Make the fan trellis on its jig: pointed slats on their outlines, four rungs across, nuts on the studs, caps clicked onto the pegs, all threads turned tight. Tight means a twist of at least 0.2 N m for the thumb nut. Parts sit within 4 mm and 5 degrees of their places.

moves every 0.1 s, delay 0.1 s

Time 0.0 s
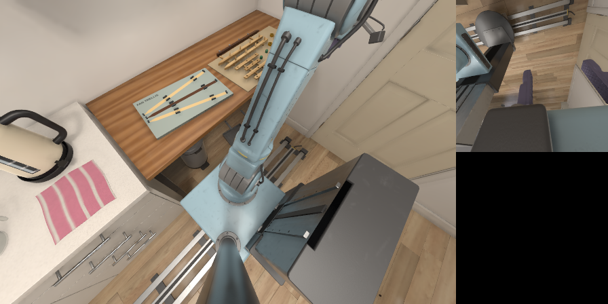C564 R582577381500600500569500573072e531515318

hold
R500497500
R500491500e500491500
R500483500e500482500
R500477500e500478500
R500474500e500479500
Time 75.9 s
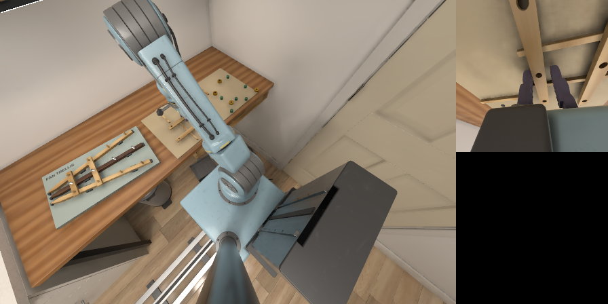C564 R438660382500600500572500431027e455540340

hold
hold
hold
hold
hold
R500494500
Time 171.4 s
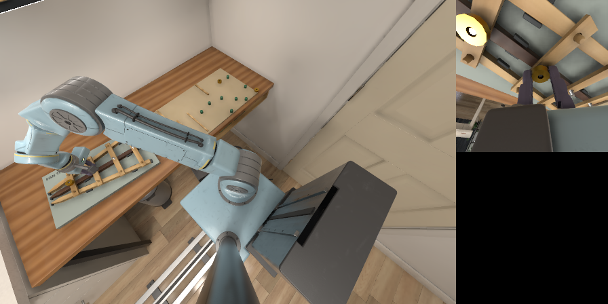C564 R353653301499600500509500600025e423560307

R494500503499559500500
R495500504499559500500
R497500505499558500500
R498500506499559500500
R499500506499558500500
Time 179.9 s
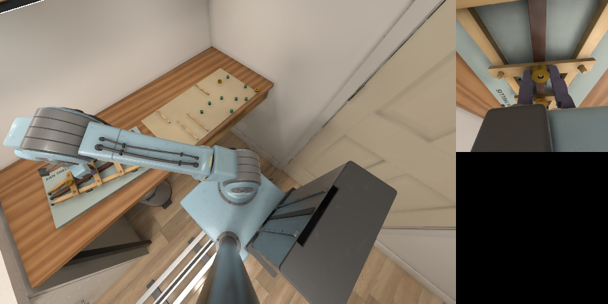C564 R351654307500600500575500434026e420562291

hold
hold
R500500500500502500500
R500500500500504500500
hold
R500500500500502500500
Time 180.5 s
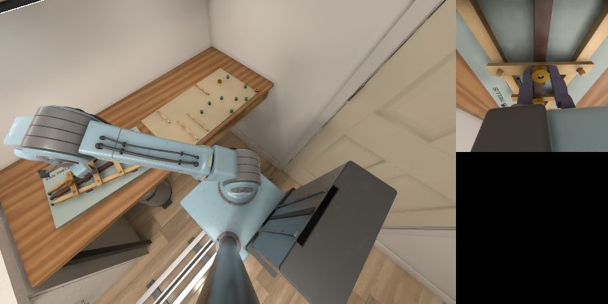C564 R351654307500600500577500436025e420562291

hold
hold
R500500500500501500512
hold
hold
R501500500500501500500
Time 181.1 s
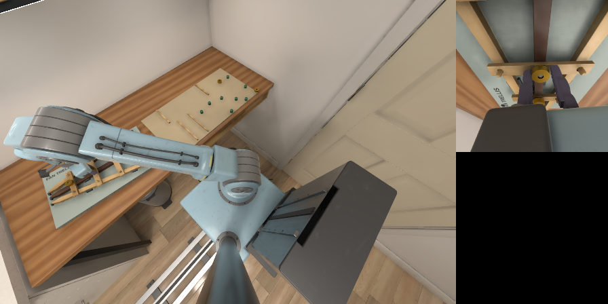C564 R351654307500600500576500435033e420562291

R500499501
R498499502
R497495503
R498490502
R504483505500499500500
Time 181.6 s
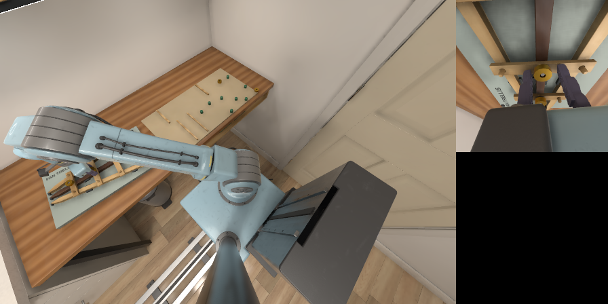C564 R350653307500600500575500434037e420562292

R512479512500497500500
R523482524500493500496
R534491536500488499500
R541498543500484499500
R543501544500482500500
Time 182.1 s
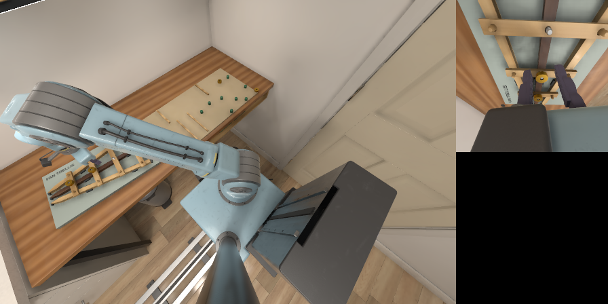C564 R359645318500600500582500443033e426552298

R543500544500482500500
R544500545500482500500
R544501545500481500500
R544501544500481500500
R543501545500481499500
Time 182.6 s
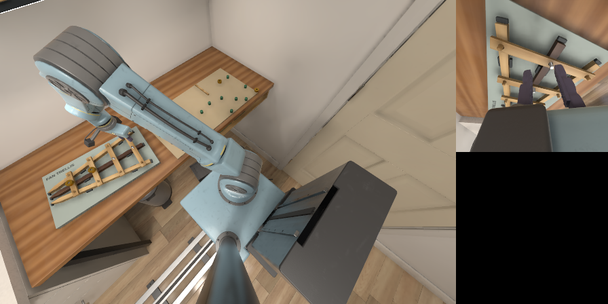C564 R383645342499600500597500475033e439541315

R543500545500482499500
R543500545500482500500
R544500545500481500500
R544501545501481500500e530497533
R543501543501482500500
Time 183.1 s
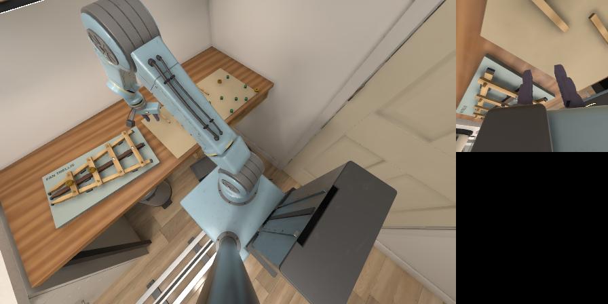C564 R407645368500600500599500511033e453536333

R544500545500482500500
R543501544500481499500
R542501544500481499500
R542500544500482500500
R544501545500482500500
